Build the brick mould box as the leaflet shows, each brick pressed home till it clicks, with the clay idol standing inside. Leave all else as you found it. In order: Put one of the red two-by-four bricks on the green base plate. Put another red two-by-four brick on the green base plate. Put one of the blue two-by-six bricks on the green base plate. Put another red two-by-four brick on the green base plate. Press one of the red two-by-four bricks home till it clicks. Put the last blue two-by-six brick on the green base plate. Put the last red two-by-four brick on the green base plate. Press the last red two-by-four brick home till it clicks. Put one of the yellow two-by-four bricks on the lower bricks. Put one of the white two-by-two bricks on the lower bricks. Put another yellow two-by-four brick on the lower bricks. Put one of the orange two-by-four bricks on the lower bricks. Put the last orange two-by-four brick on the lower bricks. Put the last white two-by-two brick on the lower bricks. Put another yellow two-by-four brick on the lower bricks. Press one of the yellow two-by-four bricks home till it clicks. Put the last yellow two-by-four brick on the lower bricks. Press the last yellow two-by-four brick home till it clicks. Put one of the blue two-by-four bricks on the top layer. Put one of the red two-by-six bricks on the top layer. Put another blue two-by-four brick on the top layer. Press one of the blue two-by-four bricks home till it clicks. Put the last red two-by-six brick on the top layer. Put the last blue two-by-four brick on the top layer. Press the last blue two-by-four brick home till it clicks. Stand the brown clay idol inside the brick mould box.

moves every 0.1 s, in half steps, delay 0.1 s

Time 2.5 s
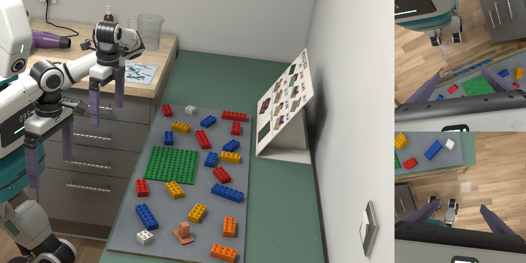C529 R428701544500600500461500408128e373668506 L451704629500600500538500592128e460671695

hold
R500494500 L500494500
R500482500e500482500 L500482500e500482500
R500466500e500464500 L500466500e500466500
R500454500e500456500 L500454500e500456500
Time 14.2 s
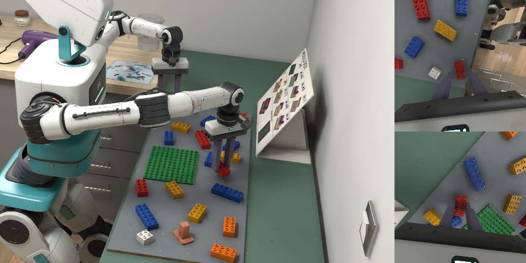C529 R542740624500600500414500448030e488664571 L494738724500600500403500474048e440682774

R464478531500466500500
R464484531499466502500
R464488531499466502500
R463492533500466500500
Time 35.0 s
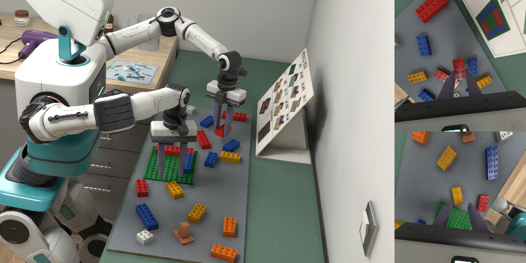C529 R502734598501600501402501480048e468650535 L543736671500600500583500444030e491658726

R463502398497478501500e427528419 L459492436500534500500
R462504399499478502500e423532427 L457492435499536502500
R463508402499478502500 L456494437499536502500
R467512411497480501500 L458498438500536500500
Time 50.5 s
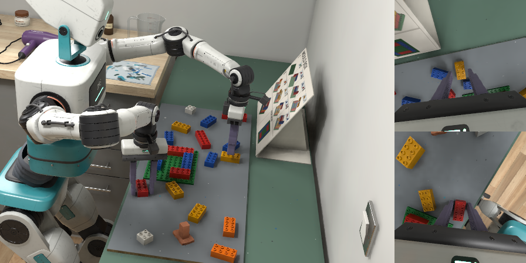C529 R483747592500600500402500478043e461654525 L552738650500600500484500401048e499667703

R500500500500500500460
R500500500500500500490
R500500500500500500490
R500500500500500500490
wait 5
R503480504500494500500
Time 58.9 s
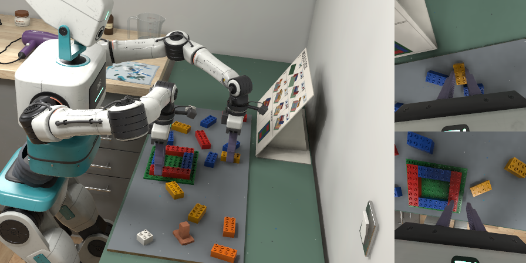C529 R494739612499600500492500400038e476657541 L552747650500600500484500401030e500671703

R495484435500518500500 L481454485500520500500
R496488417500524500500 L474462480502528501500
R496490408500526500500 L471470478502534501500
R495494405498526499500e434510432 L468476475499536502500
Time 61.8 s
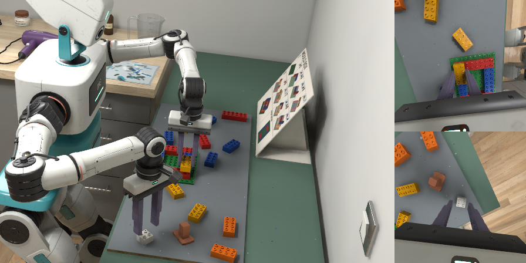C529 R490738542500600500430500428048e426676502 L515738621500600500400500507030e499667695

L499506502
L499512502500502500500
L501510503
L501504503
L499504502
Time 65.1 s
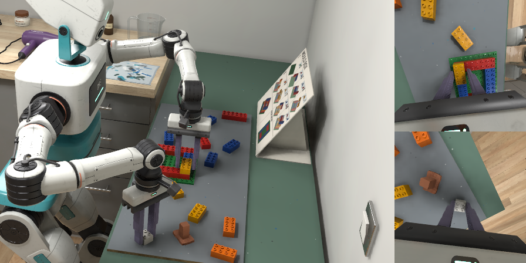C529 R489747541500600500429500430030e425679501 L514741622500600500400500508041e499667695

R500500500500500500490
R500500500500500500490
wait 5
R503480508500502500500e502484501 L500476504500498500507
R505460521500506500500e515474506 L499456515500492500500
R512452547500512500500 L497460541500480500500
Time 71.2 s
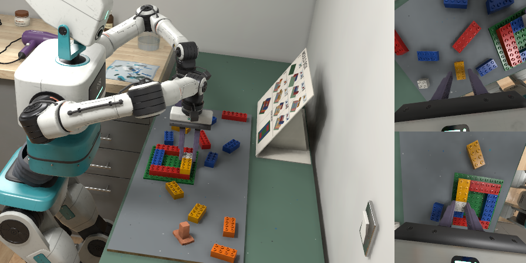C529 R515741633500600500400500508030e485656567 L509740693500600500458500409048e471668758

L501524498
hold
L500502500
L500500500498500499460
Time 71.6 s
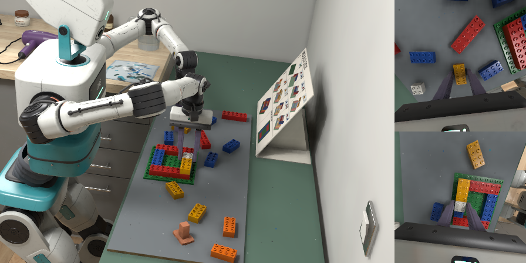C529 R515741633500600500400500508041e485655567 L509747693500600500458500409043e472671758

L500500500500500500460
L499500502500500500490
L500500500500500500490
L500500500500500500490
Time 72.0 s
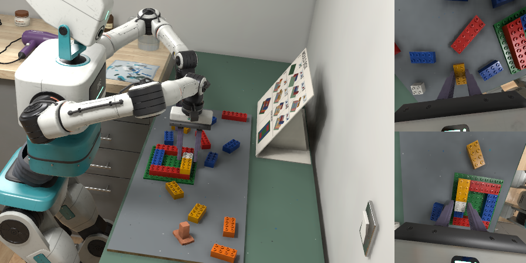C529 R515741633500600500400500508041e485655567 L509747694500600500458500409030e471671758

hold
hold
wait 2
R502478496500500500507 L501478494500504500500
R507458486 L502456488500510500500
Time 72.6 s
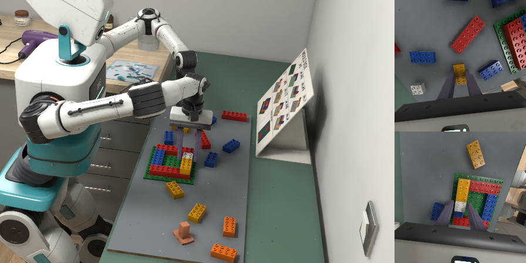C529 R515740633500600500400500508041e485655567 L509746693500600500458500409030e471671758

R518460456 L503450472500520500500
R531472426 L506458458500530500500
R538484409e482496443 L510466451500534500500
R540490406 L507474452500534500500e529476461
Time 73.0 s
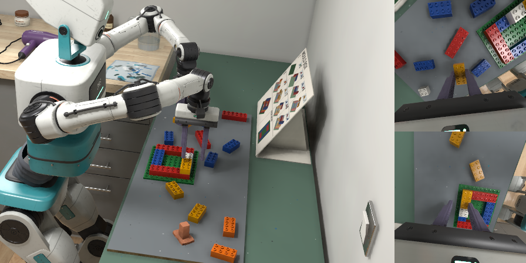C529 R521732621500600501400500508048e482653559 L510736686500600500442500418030e474667754

R540492406 L507480452500534500500
R540496406 L509484453500536500500
R540502406497502501500 L509488453500536500500
R540504406 L507488452498536499500
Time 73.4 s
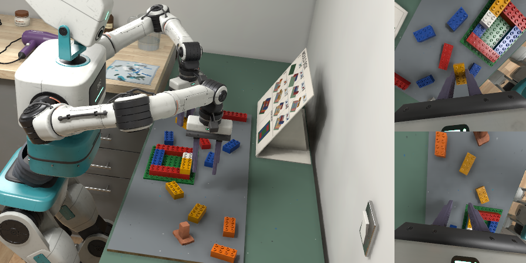C529 R529731600500600501400500508048e478655547 L512732676500600501422500437030e481663746

R540504406 L507490452498534499500
R540506406 L510492451500534500500
R539508407 L510496451500536500500
R539512407e494514481 L507496452500536500500
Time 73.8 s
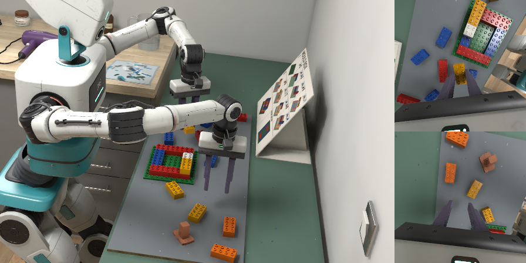C529 R538732579500600500400500509048e476659539 L513730665500600500408500460030e487661736

R539516412 L507498452498534499500
R536518422 L507500452498534499500
R525524443 L509502453500536500500
R514524464 L509504453500534500500
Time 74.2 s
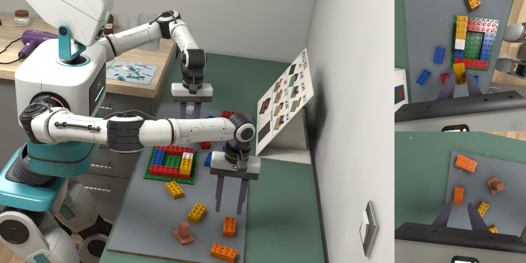C529 R546736561499600500400499509048e475663536 L515729654500600500401500487030e492661727

R506514483 L506510458498530499500
L506514467498524499500
L503516481500514500500
L501514494e501500494
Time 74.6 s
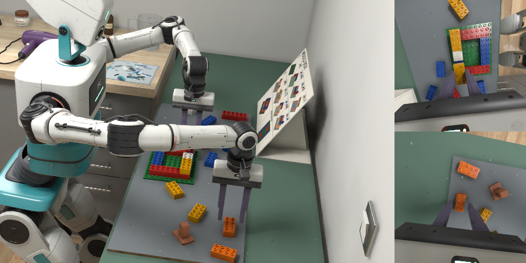C529 R547738558500600500400500509048e476665535 L516732646500600500400500508030e496663719

R500500500 L500508500
L499504502
hold
hold
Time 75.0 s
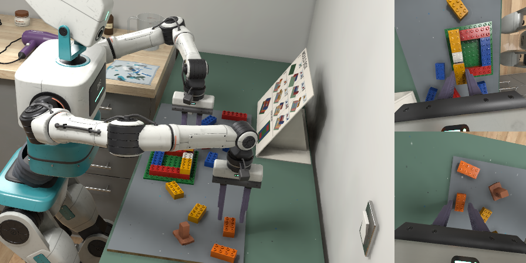C529 R547738558500600500400500509048e476665535 L516734646500600500400500508030e496663718

hold
L500510500
L499522502500498500500
L499524502
L500520500
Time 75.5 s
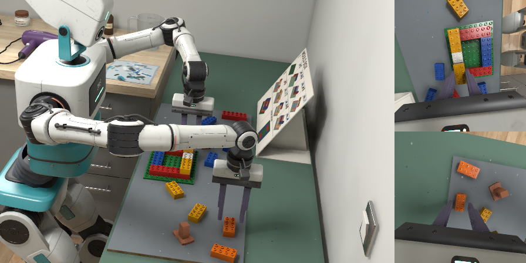C529 R547738558500600500400500509048e476665535 L516737646500600500400500507030e496665718

L499516497
L500510496
L501506498
L504504500
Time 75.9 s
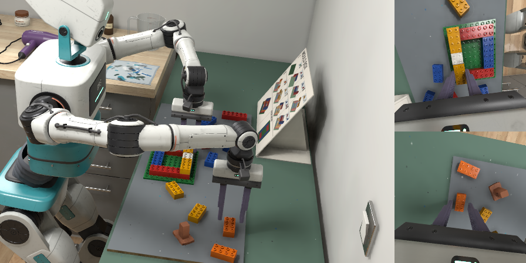C529 R547738558500600500400500509048e476665535 L516739645500600500400500507030e497666718

L504506500
L504506500500500500500
L502506501
L500508500
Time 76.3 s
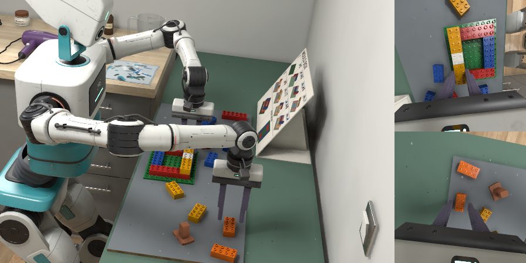C529 R547738558500600500400500509048e476665535 L516740645500600500400500508030e497666717

hold
hold
L500514500
L500520500
L500526500
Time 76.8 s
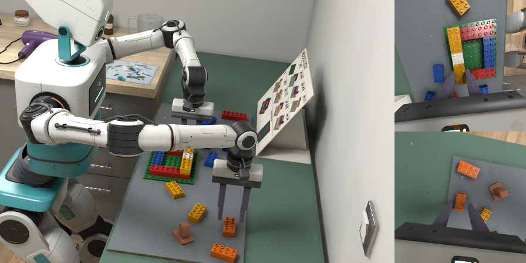C529 R547738558500600500400500509048e476665535 L516740645500600500400500508030e497666718

L500530500
hold
hold
R503528499 L500514500
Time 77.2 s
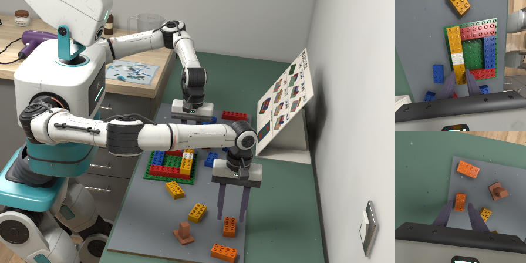C529 R547738558500600500400500509048e476665535 L516740645501600500400501508030e497667718

R502550501502500501495 L500504500499500502511
R502544501 L500500500
R502522501
R500510500
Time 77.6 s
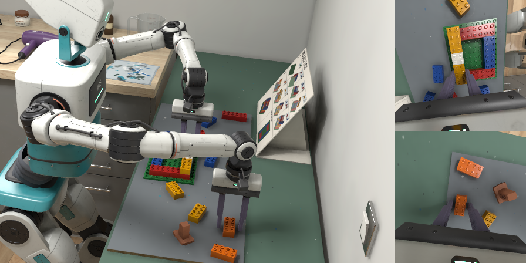C529 R547746558500600500400499509048e476669535 L516740645500600500400500508030e497667718

hold
hold
R500500500500500500460
R500500500500500500460
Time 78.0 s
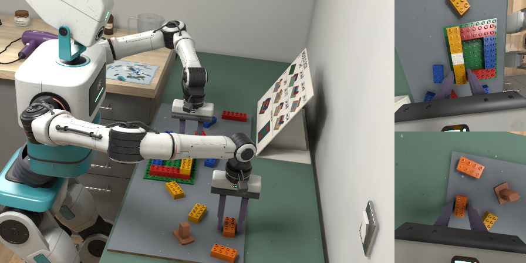C529 R547747558500600500400500509033e476669535 L516740645500600499400500508041e497667718

R500500500500500500490
R500500500500500500490
R500500500500500500490
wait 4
R494478508500506500500 L499478506500498500507
R487456516500512500500 L501458516500492500500
R478452529500522500500e488464498 L499460545500482500500
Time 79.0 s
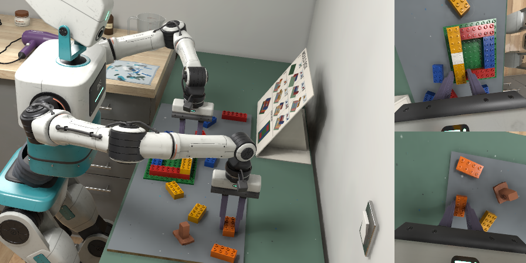C529 R547745558500600500401500511030e476668535 L516739646500600499400500507041e496666718

R469462543500532500500 L500474574500472500500
R464470549500536500500 L502484589500466500500
R461476550499536502500 L499490589502464501500
R462480548501536503500 L499494589502464501500e457496570
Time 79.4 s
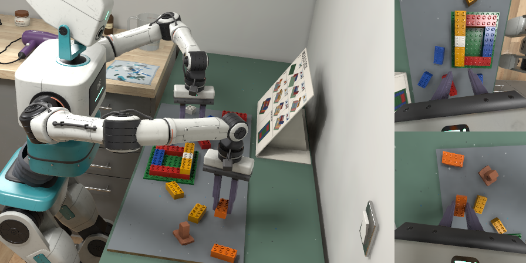C529 R540736567501600500405501532030e473661534 L517732660500600499401500488048e491664731

R464484549502536501500 L500498592502464501500
R464486549500536500500 L500498592502464501500
R463488551500536500500 L499500589502466501500
R463492551502538501500 L499502589500466500500
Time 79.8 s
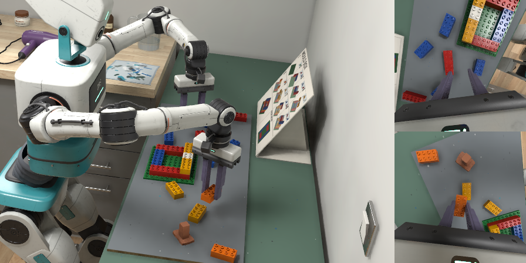C529 R531732579500600499420501559030e471655535 L517731683500600500409500458048e478665750

R464492549502538501500e495474513 L501504590500464500500
R464494549502536501500 L501504590502464501500
R463494551500536500500 L501506590502464501500
R461494550499536502500 L501510590502464501500
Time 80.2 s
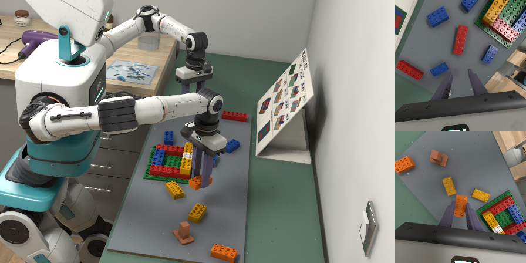C529 R524731589500600500437500578030e470651537 L517732700500600499422500437048e469669759

R464494549500536500500 L501512590502466501500
R464496549502538501500 L501514586502468501500e450516531
R461500550502538501500 L500518579500470500500e456514524
R464500549500536500500 L499522558501476498500
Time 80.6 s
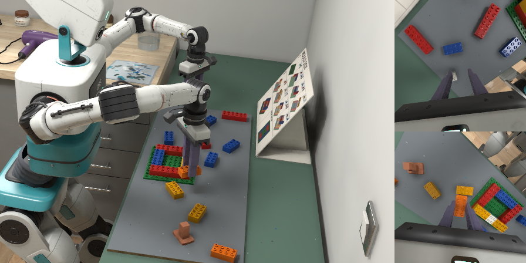C529 R515729600500600500461500592030e470646542 L517734720500600499442499419048e458674767

R464500549500536500500 L500524538503484499500
R464502549502536501500 L500514518
R464506549502536501500
R469510543500532500500
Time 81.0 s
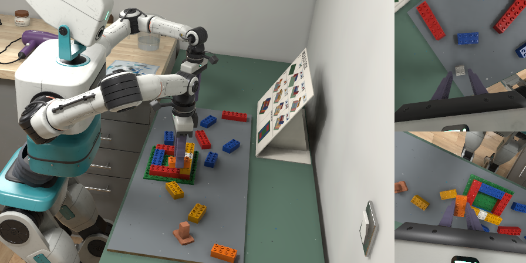C529 R507730611500600500488500599030e471641548 L517738729500600500452500412048e453676769

R475514535500526500500 L500500500500500500500
R485514519502516501500
R495512506
R498508499
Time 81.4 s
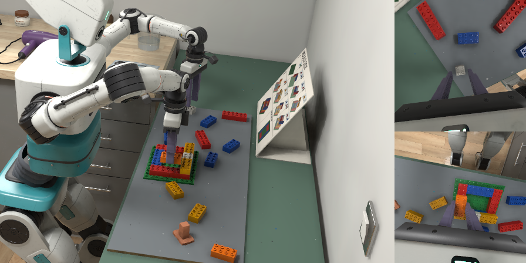C529 R502733618500600500508500600030e472639554 L517738729500600500452500412048e453676770

R500506500
hold
hold
hold
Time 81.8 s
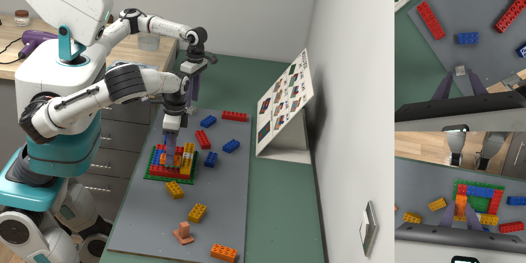C529 R502734618500600500508500600030e472640554 L517738729500600500452500412048e453676770

R501510498
R501522498498498499500
R501524498
R500520500e504502509
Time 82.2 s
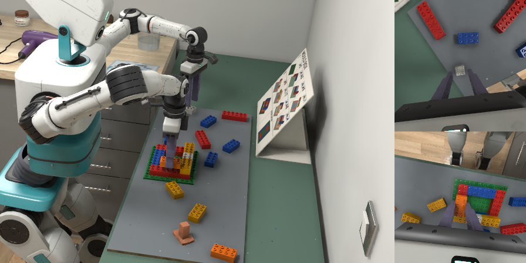C529 R502737618500600500507500600030e473640555 L517738729500600500452500412048e453676770

R500516500
R503510499
R502506501
R501504503
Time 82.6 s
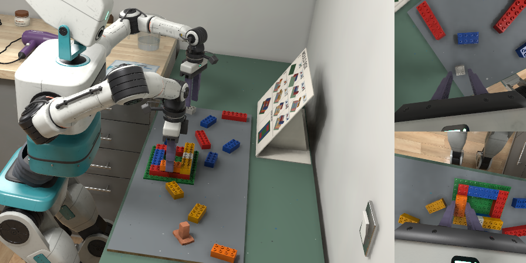C529 R502740618500600500507500600030e474641556 L516738729500600500452500412048e453676770

R502506505
hold
R501508503
R500508500
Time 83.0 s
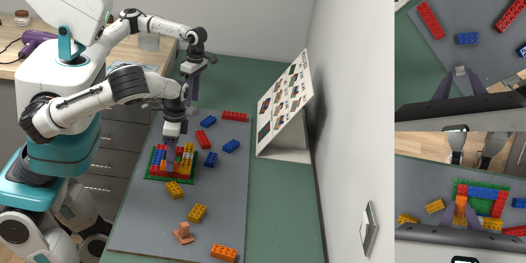C529 R502740618500600499508501600030e474641557 L516738729500600500452500412048e453676770

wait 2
R500514500
R500520500
R500526500
R500528500
R500526500
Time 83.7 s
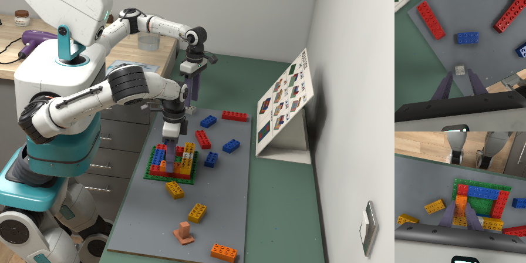C529 R502741618501600499508500600030e474641557 L516738729500600500452500412048e453676770

hold
hold
R500514500
R500504500500500500511
R500500500
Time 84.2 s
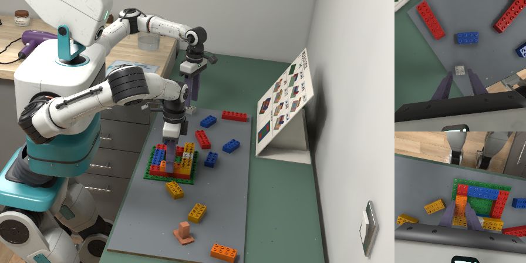C529 R502741618501600500508500600030e474642556 L516738729500600500452500412048e453676770

hold
hold
hold
hold
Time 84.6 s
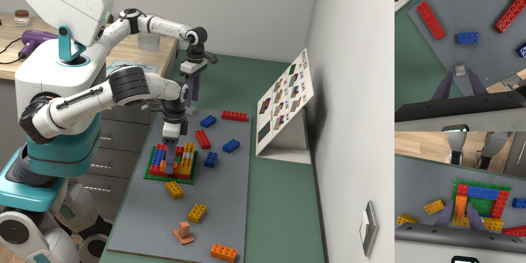C529 R502741618500600500508500600041e474642556 L517738729500600500452500412048e453676770

R503478495500500500507
R508458484
R521460455500504500500
R534472425499506502500
